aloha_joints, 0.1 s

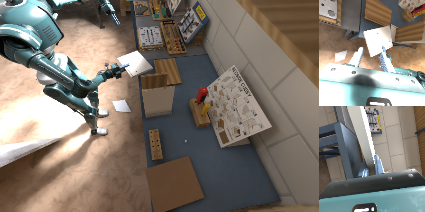R joints 54 28 -112 93 -58 -64 36, 502 -29 920, 91 42 -1, 1 1 100, 16. L joints 54 62 -43 121 81 -73 51, 468 197 1126, 42 -45 -79, -10 -89 45, 50. Torso joints 494. Base. Camera 605 -909 1712, 9 53 -85, 99 -15 1
[0.951, 1.080, -0.757, 2.104, 1.407, -1.267, 0.885, 0.46, 0.934, 0.492, -1.962, 1.619, -1.019, -1.113, 0.631, 0.14, 0.494, 0.000, 0.000, 0.000]

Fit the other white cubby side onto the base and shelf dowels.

[0.801, 1.135, -0.681, 2.011, 1.689, -1.100, 0.672, 0.46, 1.040, 0.599, -2.047, 1.700, -1.186, -0.973, 0.783, 0.00, 0.495, 0.000, 0.000, 0.000]
